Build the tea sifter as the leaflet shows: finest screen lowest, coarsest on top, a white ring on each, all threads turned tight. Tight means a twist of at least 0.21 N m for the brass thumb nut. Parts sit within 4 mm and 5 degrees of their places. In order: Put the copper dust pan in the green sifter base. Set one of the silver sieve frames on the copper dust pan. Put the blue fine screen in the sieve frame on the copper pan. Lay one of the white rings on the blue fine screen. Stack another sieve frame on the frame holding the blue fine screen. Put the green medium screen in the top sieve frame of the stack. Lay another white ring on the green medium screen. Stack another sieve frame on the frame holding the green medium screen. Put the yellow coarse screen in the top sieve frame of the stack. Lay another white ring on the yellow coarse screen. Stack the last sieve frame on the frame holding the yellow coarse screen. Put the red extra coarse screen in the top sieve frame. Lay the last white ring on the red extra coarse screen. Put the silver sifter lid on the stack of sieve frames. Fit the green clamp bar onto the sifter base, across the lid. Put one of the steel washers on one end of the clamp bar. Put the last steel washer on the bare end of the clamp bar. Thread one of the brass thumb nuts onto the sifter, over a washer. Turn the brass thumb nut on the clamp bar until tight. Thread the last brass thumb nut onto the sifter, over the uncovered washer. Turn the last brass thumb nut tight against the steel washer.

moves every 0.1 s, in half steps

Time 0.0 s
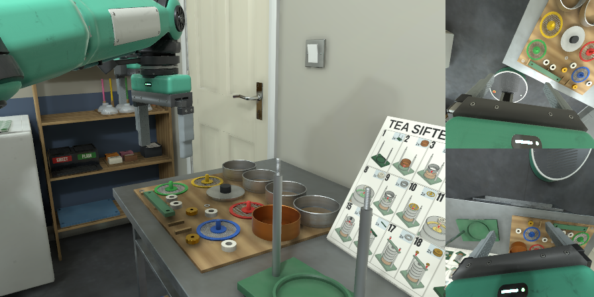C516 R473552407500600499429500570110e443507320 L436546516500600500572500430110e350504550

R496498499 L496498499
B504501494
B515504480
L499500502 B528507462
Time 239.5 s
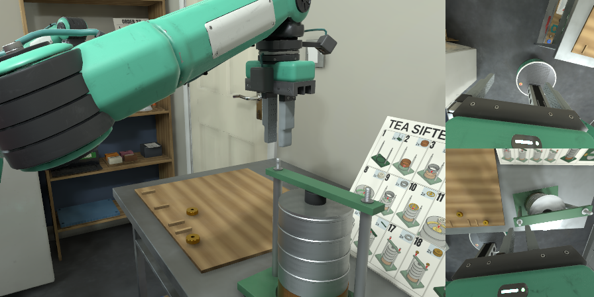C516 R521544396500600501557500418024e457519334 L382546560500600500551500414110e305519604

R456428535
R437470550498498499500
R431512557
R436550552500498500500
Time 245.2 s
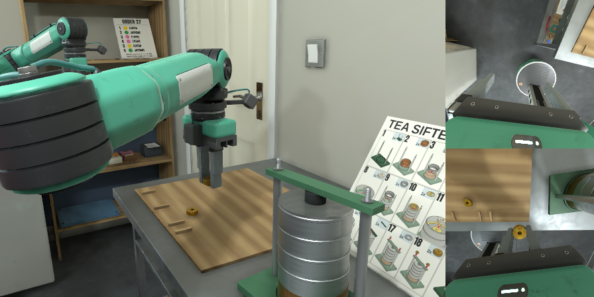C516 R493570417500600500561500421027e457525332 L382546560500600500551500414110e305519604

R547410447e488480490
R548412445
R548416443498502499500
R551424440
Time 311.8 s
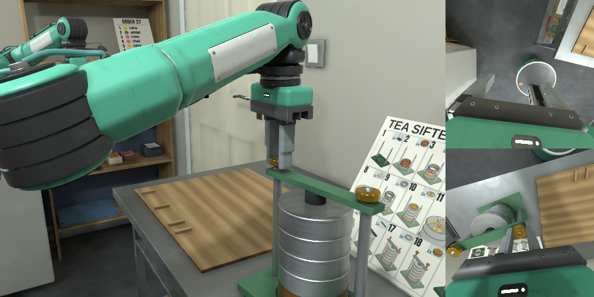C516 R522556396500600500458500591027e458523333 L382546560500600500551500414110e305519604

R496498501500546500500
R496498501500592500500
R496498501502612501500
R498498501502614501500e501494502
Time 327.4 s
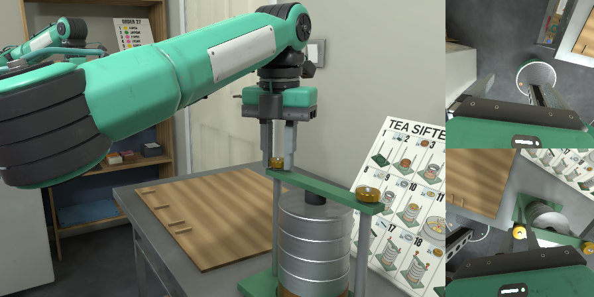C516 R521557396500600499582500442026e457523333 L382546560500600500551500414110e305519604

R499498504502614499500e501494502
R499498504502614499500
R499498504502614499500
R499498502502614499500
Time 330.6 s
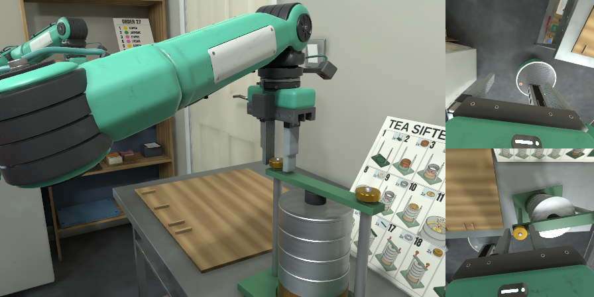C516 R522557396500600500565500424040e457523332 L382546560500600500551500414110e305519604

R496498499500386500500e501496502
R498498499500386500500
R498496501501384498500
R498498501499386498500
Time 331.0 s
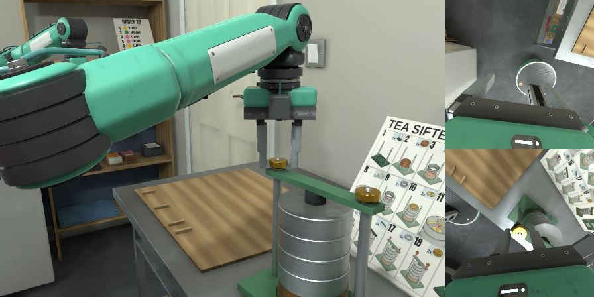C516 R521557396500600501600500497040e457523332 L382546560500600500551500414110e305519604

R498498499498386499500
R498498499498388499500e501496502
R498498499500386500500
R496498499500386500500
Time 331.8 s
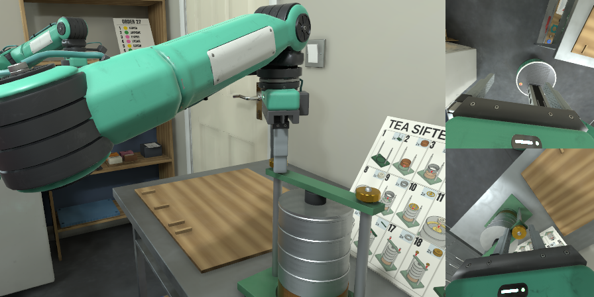C516 R521557396500600500492500600040e457524332 L382546560500600500551500414110e305519604

R498498499500426500500
R498498501500462500500
R498498501500486500500
hold
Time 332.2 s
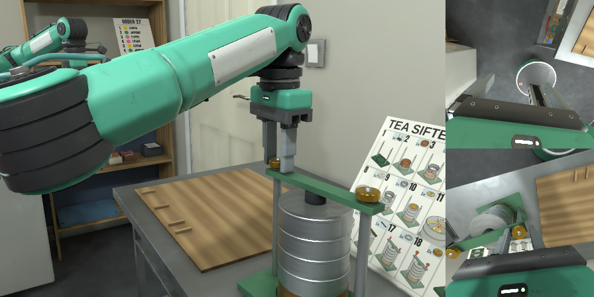C516 R522557396500600500457499590040e458524333 L382546560500600500551500414110e305519604

hold
R496498499500502500460
hold
hold
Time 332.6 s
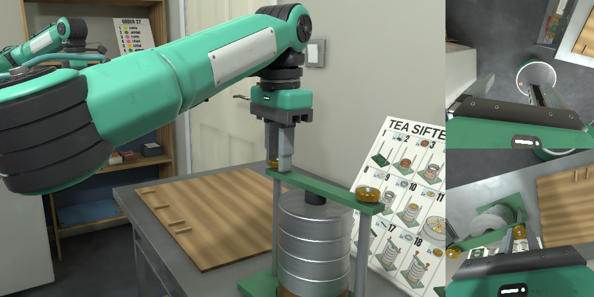C516 R522557396500600500458500591026e458524332 L382546560500600500551500414110e305519604

hold
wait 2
R498496501500546500500e501494502
R498498501500592500500
R498498501500610500500
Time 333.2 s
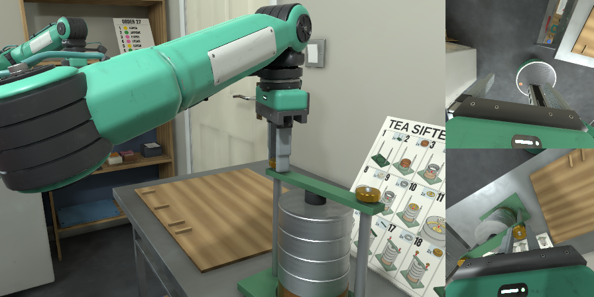C516 R522557396500600500489500599026e457524332 L382546560500600500551500414110e305519604

R498498501500612500500e501496502
R498498501502614501500
R497498503502614501500
R497498503502614501500
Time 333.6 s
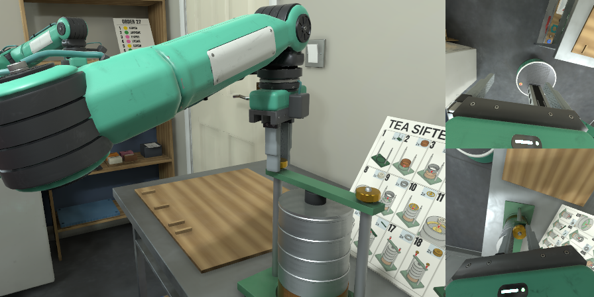C516 R522557396500600500566500575026e457524332 L382546560500600500551500414110e305519604

R497498503502614501500e501496502
R497498503502614501500
R497498503502612501500
R497498503504614501500
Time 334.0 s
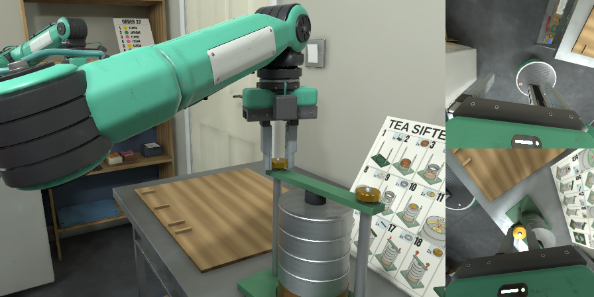C516 R521557396500600499600500501026e457523333 L382546560500600500551500414110e305519604

R497498503504614499500e498492499
R499498504502614501500
R499498504502612501500
R499498504502614501500
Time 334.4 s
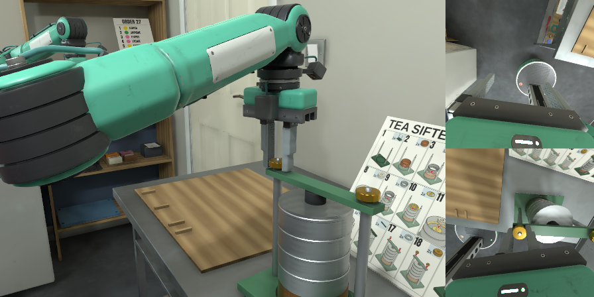C516 R521557396500600500568500426026e457523332 L381546560500600500551500414110e305519604

R499498504502612501500
R499498502502614501500
R499498502502614499500e498492499
R499498502502614499500
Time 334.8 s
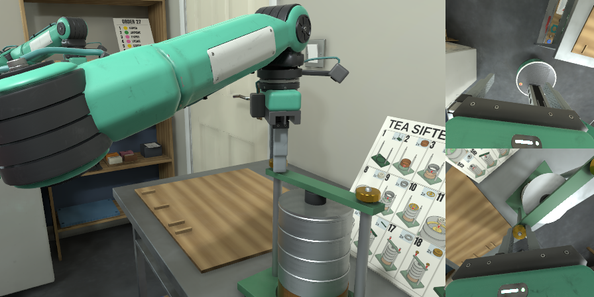C516 R521558396500600499492499400026e457522332 L382546560500600500551500414110e305519604

R499498502502616499500
R499498502502614499500
R499498502502614499500
R499498502502614499500
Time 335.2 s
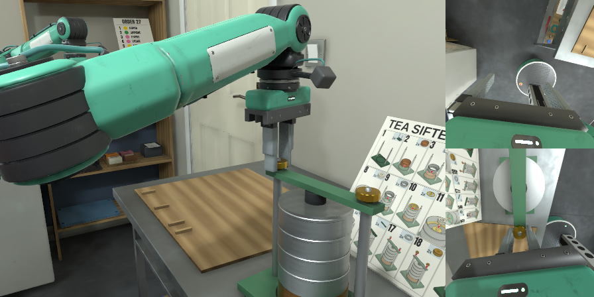C516 R521558396500600499420499440026e457522333 L382546560500600500551500414110e305519604

R499498502502614499500e500498500
R499498502502614499500
R498498501502608499500
R498498501502574499500
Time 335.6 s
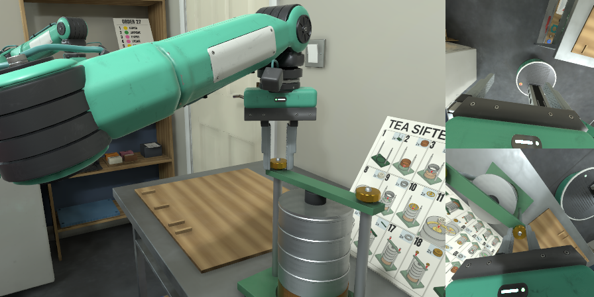C516 R521558396500600500401500517026e457522332 L382546560500600500551500414110e305519604

R498498501502538499514
hold
R498498499500504500500
hold
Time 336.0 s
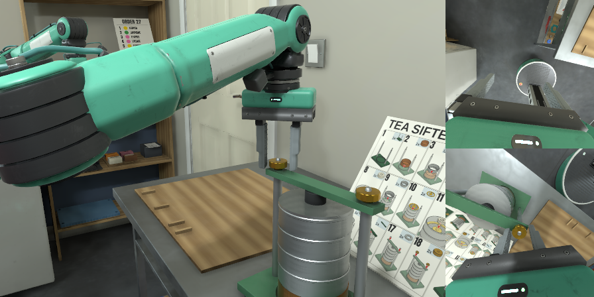C516 R521558396500600500406500534040e457523332 L382546560500600500551500414110e305519604

R498498499500492500500
R498496499500452500500e501496502
R498496499501412498500
R498498501501392498500
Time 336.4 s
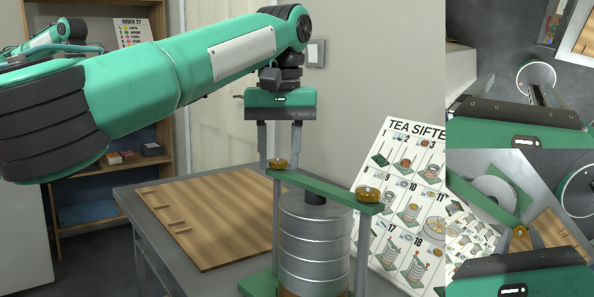C516 R522557396500600500400500502040e457522332 L382546560500600500551500414110e305519604

R496500499498386499500e501496502
R498498499498386499500
R498496501501388498500
R498498501500386500500
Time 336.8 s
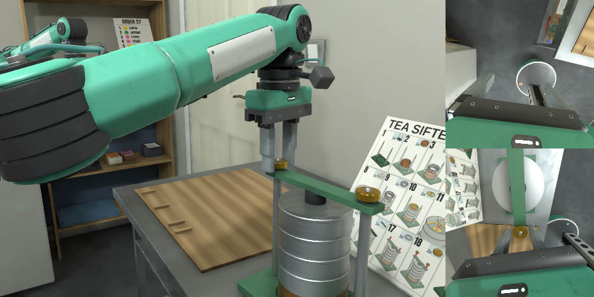C516 R521557397500600500432500427040e457522332 L382546560500600500551500414110e305519604

R498498499498386499500
R498498499499386498500e501496502
R498498499501386498500
R496496499500386500500
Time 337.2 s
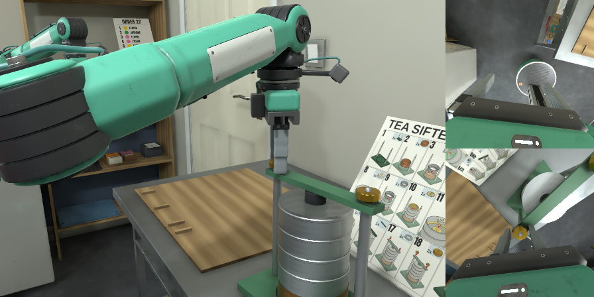C516 R522558396500600500509500400040e457522332 L382546560500600500551500414110e305519604

R496498499500386500500
R498498499500386500500
R498498499501386498500e503498503
R498498499499386498500
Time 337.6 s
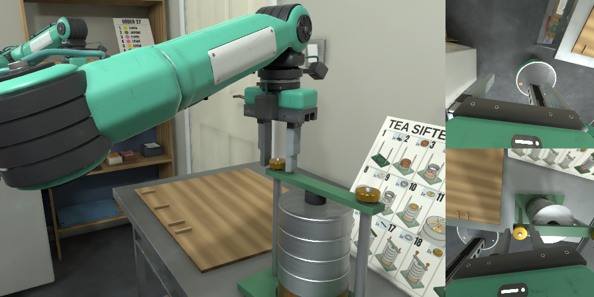C516 R521558396500600500580500440040e457523332 L382546560500600500551500414110e305519604

R498498499499386498500
R498498499500388500500
R498498501500386500500e501496502
R498498501500386500500
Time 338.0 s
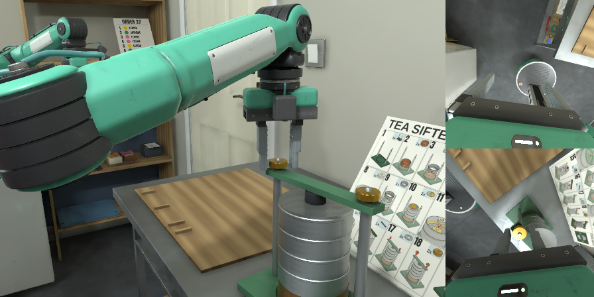C516 R521558396500600500598500518040e457523332 L382546560500600500551500414110e305519604

R498496499498386499500
R498498499498386499500
R498498499501386498500
R496498499500386500500e500500500
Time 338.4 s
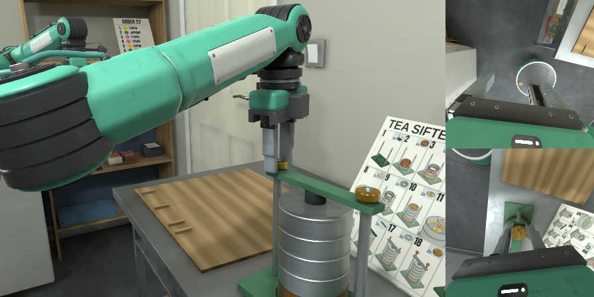C516 R522557396500600500552500585040e457524332 L382546560500600500551500414110e305519604

R496498499500386500500
R498498501500388500500
R498498499499394498500
R498498499499426498500e501494502
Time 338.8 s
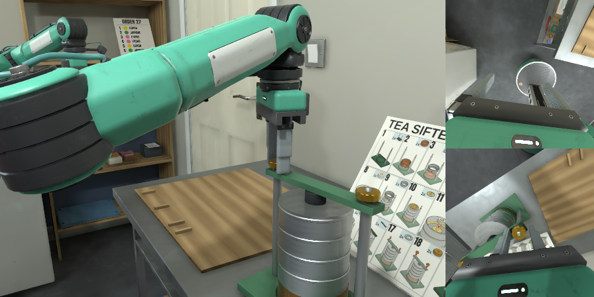C516 R521557396500600500473500596040e458524332 L382546560500600500551500414110e305519604

R498498499500464500500
R498496501500486500500
hold
R498498499
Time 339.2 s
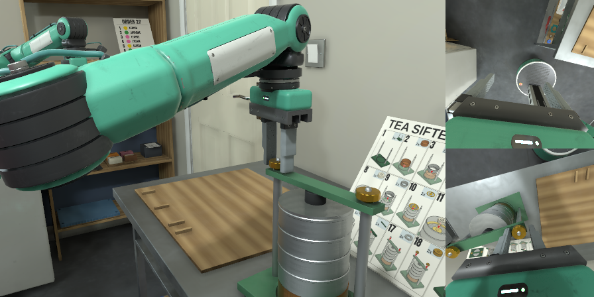C516 R521557397500600500457500590040e457524332 L382546560500600500551500414110e305519604

R498498499500500500460
hold
hold
hold
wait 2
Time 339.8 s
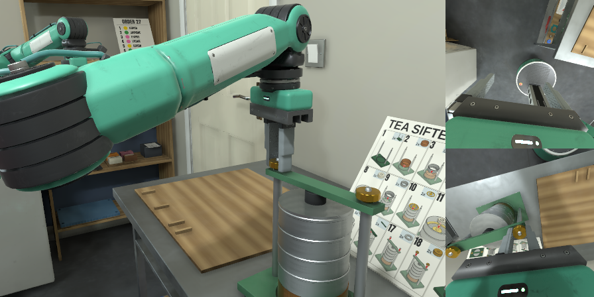C516 R522557396500600500457500590026e457524332 L382546560500600500551500414110e305519604

R496498501500536500500
R498498501500568500500
R498498501502566501500
R498498501502548501500
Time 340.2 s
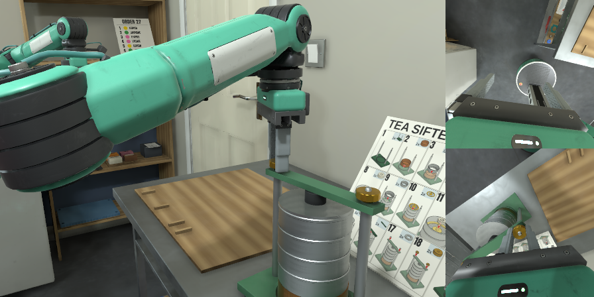C516 R522557396500600500490500599026e457524332 L382546560500600500551500414110e305519604

R498498501502540501500
R497498503502536501500
R497498503502536501500
R497498503502534501500
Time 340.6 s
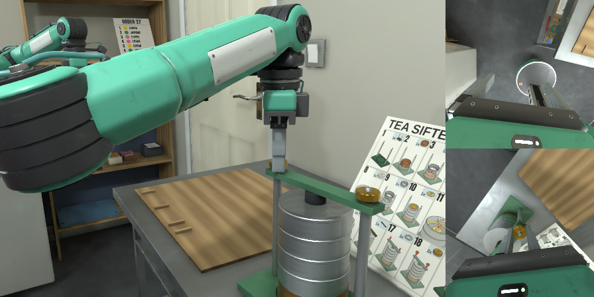C516 R522557396500600500517500598026e458524333 L382546560500600500551500414110e305519604

R497498503502522501500
hold
hold
R497498503502516501500
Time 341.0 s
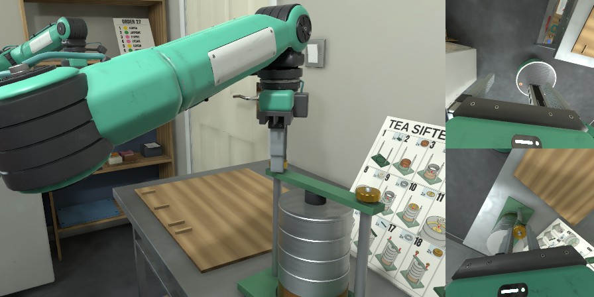C516 R522557396500600500527500596026e458524333 L382546560500600500551500414110e305519604

R497498503502530501500
R497498503502536501500e498494499
R497498503502536501500
R497498503502536501500
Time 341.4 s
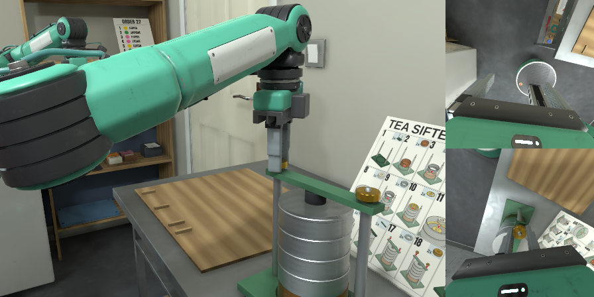C516 R522557396500600500548500588026e457523333 L382546560500600500551500414110e305519604

R497498503502536501500
R498498501500498500500
hold
hold
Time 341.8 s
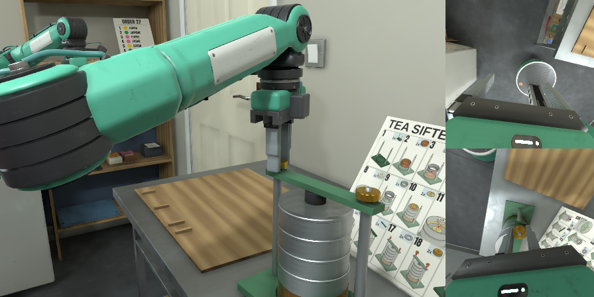C516 R522558396500600499554501584026e457524333 L382546560500600500551500414110e305519604

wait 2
R498498501500504500500
R498498501500508500500
R498498501500508500500
hold
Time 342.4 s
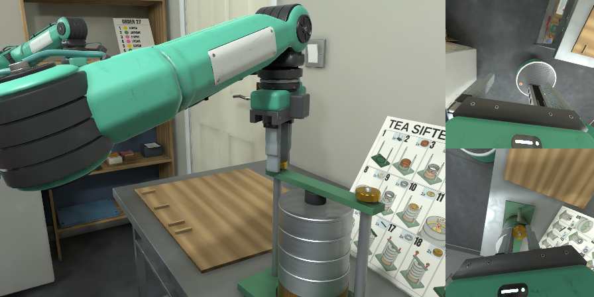C516 R521558396500600499556501583026e458524333 L382546560500600500551500414110e305519604

hold
R498498501501504498516
hold
hold
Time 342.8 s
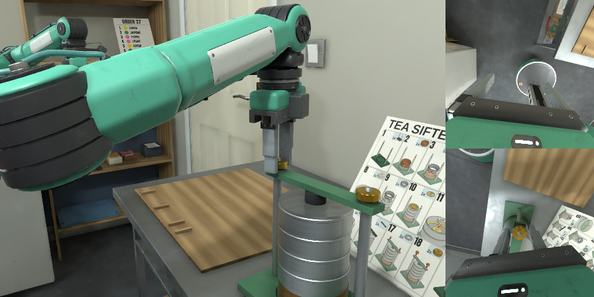C516 R521558396500600499557500582042e457524333 L382546560500600500551500414110e305519604

hold
R499486498
R498464499
R497436503
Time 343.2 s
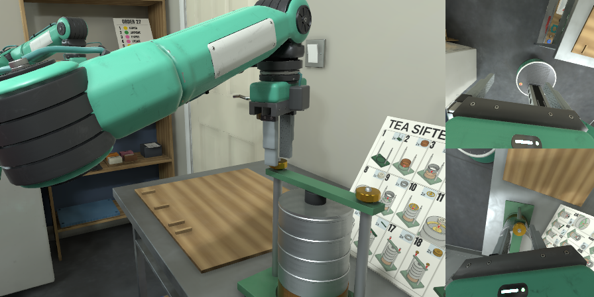C516 R522553396500600500557500582042e458523333 L382546560500600500551500414110e305519604

R493414508
R488412528
R480428561e525460543
R473456584e529462550
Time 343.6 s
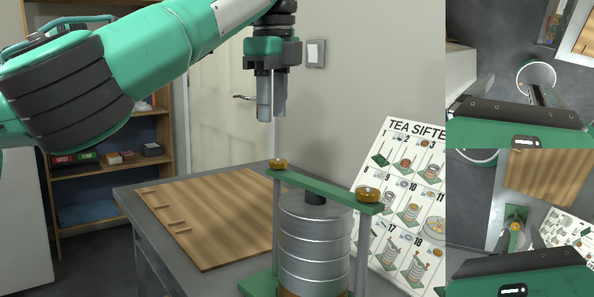C516 R519537405501600500557500582042e461517339 L382546560500600500551500414110e305519604

R470480595e530472553
R471496590e527484548
R475498578e524484545
R483498558
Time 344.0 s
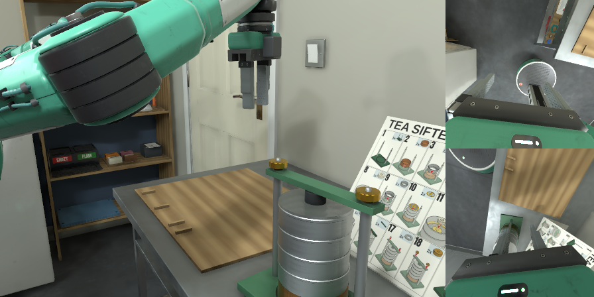C516 R514535423501600499557500582042e467512349 L382546560500600500551500414110e305519604

R486498540
R491500524
hold
hold
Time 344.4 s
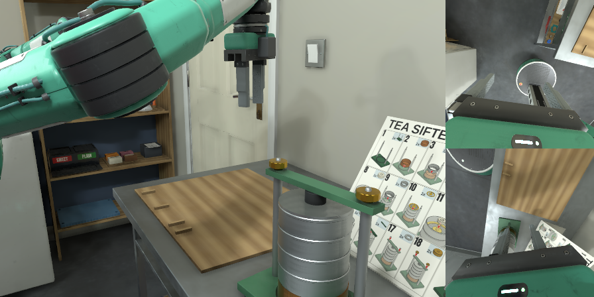C516 R513536428500600499557500582042e469511352 L382546560500600500551500414110e305519604

hold
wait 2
R499498498
hold
hold
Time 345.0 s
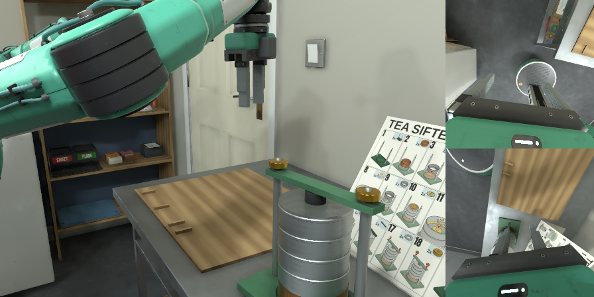C516 R513536427500600499557500582042e468511352 L382546560500600500551500414110e305519604

hold
hold
hold
hold
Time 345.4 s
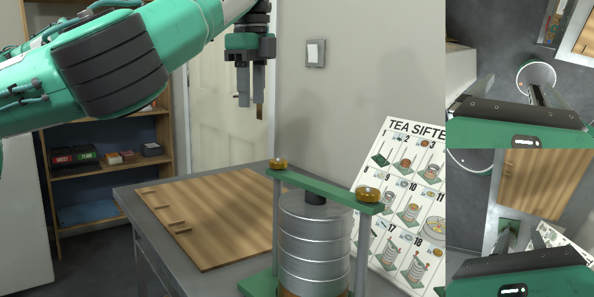C516 R513536427500600499557500582042e468511352 L382546560500600500551500414110e305519604

hold
hold
hold
hold
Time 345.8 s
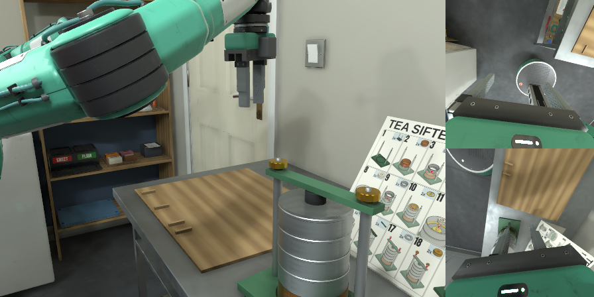C516 R513536427500600499557500582042e468511352 L382546560500600500551500414110e305519604

done
